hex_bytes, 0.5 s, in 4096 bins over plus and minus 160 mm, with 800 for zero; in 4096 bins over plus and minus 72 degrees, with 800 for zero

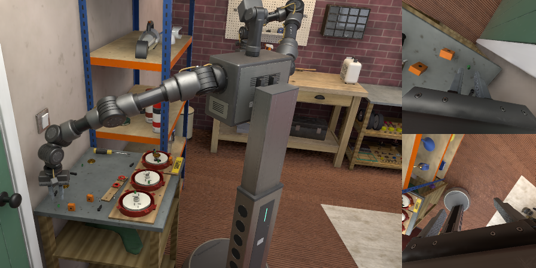R 282 497 1943, 0 100 0, 77 0 63, 110. L -545 895 1140, 0 100 0, -98 0 -19, 25. Base. Camera 949, 3 44 90, 100 -7 0

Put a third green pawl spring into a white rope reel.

8008008008008008000007F58068EA800800800C6E800800800
